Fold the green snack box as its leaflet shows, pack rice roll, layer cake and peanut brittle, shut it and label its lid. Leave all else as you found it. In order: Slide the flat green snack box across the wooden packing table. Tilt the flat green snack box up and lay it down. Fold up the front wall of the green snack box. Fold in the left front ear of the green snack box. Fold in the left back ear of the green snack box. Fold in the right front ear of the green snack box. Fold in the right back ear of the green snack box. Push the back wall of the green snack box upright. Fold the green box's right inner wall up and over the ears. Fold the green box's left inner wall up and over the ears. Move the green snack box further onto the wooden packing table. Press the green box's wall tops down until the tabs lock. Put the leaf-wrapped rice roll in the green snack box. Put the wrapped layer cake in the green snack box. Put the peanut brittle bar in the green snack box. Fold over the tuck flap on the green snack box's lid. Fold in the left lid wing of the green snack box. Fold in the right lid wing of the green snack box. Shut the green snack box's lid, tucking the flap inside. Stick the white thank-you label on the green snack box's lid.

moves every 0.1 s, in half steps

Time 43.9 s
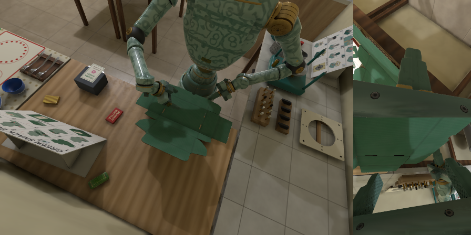C563 R526681364573568510486500599090e468645428 L574711388422557475561563452000e685653413

R532500494 L531500496 B504486499
R532498494 L531500496 B504485499
R532500494 L532500494 B504484499
R533498497500498500500 L531498496500498500500 B504484499
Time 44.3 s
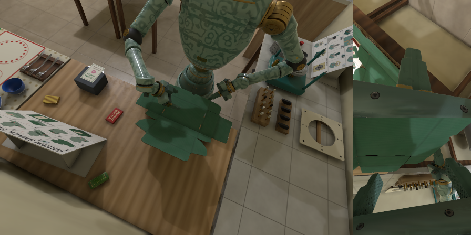C563 R526681363573568510486500599090e464646427 L574711388422557475561563452000e682648414

R534498495 L532498494 B504484499
R535500494 L534498495 B504484499
R534500495 L533500497 B504484498
R531500496 L529498497 B504485498
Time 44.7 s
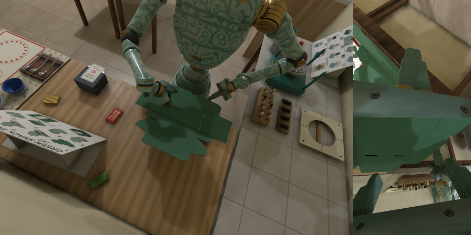C563 R526681364573568511486500599090e461647426 L574711388422558475562563452000e679643416

R530498495 L530498495 B504486499
R528498494 L528500494 B503487499
R527498496 L524500497 B503487499
R523500499 L523498499 B503488499
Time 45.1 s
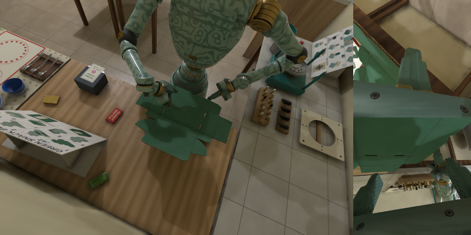C563 R526681364573568510486500599090e458647425 L574711388422558475561563452000e676638417

R520500497 L520500497 B503490500
R518500496 L517500498 B502492500
R515500497 L514500499 B501493499
R511500501 L512498499 B501495499
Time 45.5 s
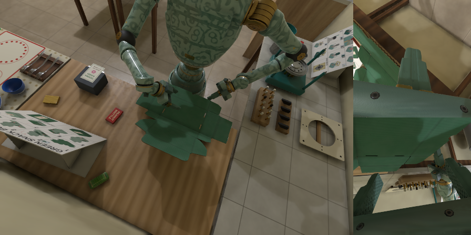C563 R526681364573568510486500599090e456648424 L574711388422558475561563452000e673636418

R506498501 B501497500
L504500500 B501498500
hold
hold
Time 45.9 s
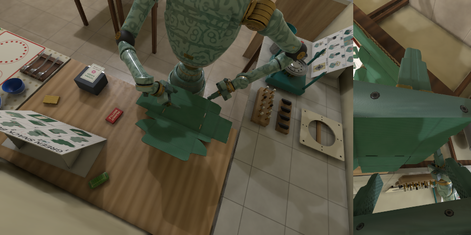C563 R525681364573568510486500599090e456648424 L574711388422558475562562452000e673635418

hold
R500502500501502503493
R502512496501510512500
R503522495502518522490
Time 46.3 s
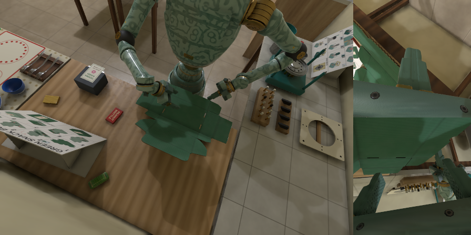C563 R525682363570571508489499599083e456648424 L574711388422558475562562452000e673635418

R503528495502522526500
R503530495504522527493
R503528495504522527500
R503528495504522527492
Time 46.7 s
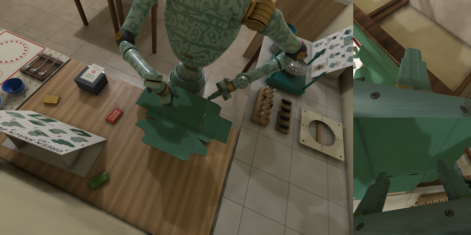C563 R526688362556583500506496600068e456647423 L574711388422558475562562452000e673635418

R503528495504522527500
R503528495503522529493
R500528496503522529500
R500526496504522527492
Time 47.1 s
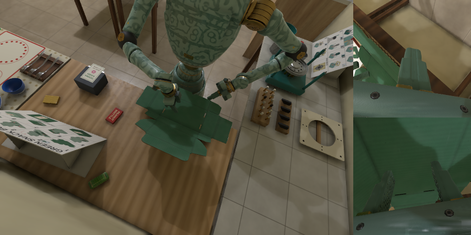C563 R527695361537593495524496597053e460645419 L574711388422558475562562452000e673635418

R502526496504522527500
R502528496502522526497 L496504500
R501534498502516522500 L476528494
R500538500501510514500 L454546485500498500500
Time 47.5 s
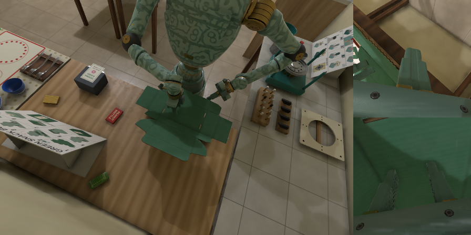C563 R527701360519598493538499592042e466644416 L572713388422557475561563452000e671638418

R500540500501506507500 L452516475
R500536500 L464466474
R499522502 L482432483501500498500
L489420487502500496500
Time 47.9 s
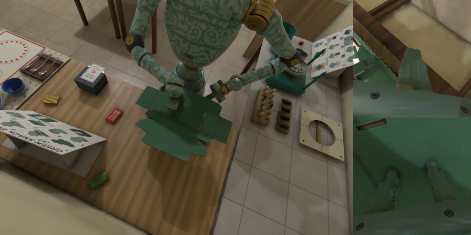C563 R527706360516598492541501591042e468645416 L564709384422558475562562452000e668641412

L486418479504500488500
L483424464507498479500
L478442448510498473500
L473458436510500473500
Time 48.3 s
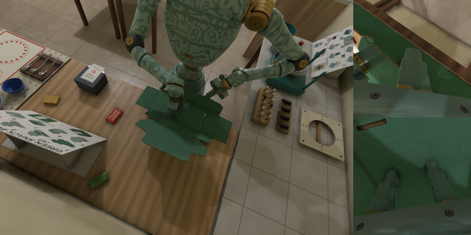C563 R527706360516598493541500591042e468645416 L561695377432569477571555456000e668635398

L470482428510500473500
L471502426509500475500
L479506450506500485500
hold
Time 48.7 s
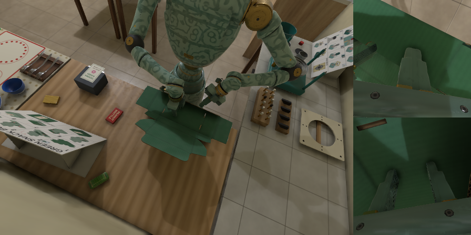C563 R527706360516598492541500591042e468645416 L555694365444581482579545458000e658640387

hold
hold
hold
L509486516499516497500
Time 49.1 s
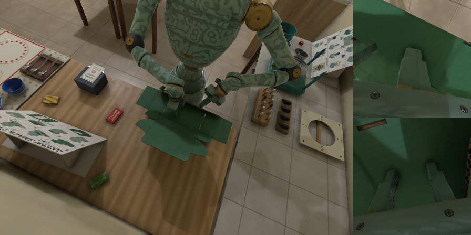C563 R527706360516598492541500591042e468645416 L555693365444581483578545457000e658640387

L521474538499530497500
L535490557498534499500
L545512565497532501500
L550518538491534500500
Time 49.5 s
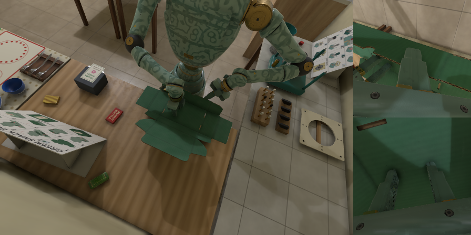C563 R527706360516598492541500591042e468645416 L563693377442581495566543439000e665630388

L549512501486534501500
L551506481483534502500
L551506480483534502500
L552506478483536502500
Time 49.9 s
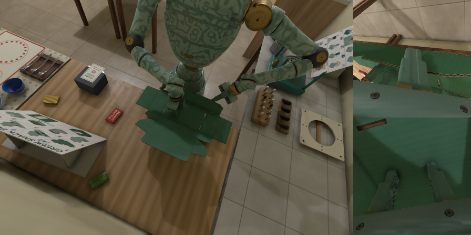C563 R527706360516598492541500591042e468645415 L574695374440580499547534419000e670617388

L551506477483536502500
L549506476483534502500
L545506474483532502500
L523506460486526501500
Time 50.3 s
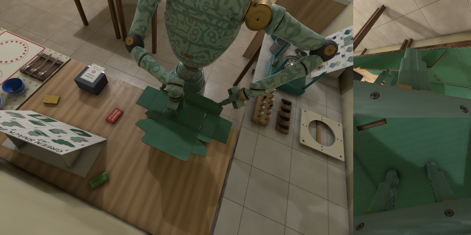C563 R527706360516598492541500591042e468645415 L584696369439579503526524406000e672608389

L500504444490518502500
L482504436
L470502437
L456502447500500500500
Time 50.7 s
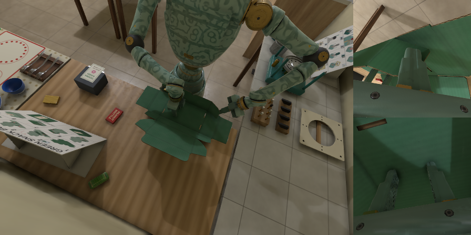C563 R527706360516598492541500591042e468645415 L580697356439579505520521404000e669616386

L443502458e467554473
L433508481
L432512500
L438516524
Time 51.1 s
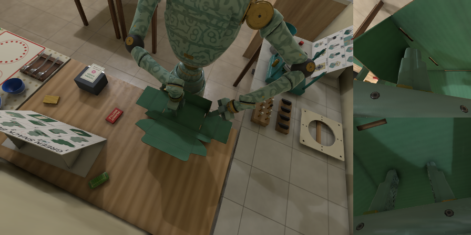C563 R527706360516598493541500591042e468645415 L566698353439579505520521404000e662627382

L447518540500500500500
L462524555
L479520557503500499500
L492494532514496494500
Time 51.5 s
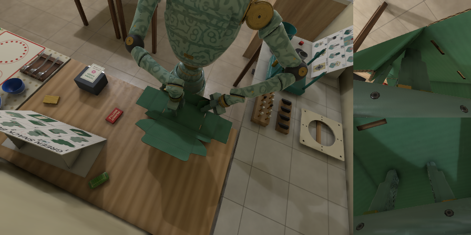C563 R527706360516598492541500591042e468645416 L559702364440579506520523405000e659634382

L500466500528492490500
L503450481533492488500
L505444473533490488500
L514438456529488493500
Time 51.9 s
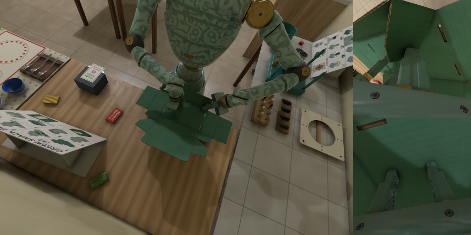C563 R527706360516598492541500591042e468645416 L560691360446582520530541414000e656631377

L526434434521484500500
L534444418516482504500
L538460411512480507500
L541488406511478508500
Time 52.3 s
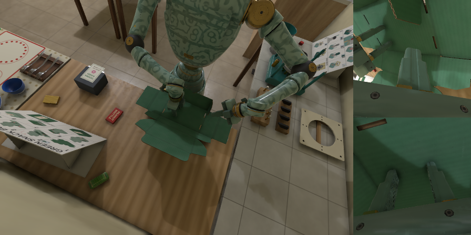C563 R527706360516598492541500591042e468645416 L568681343441578522539551424000e657625375

L541510402511478510500
L541522402511478508500
L539526401511478508500
L523538406514476507500
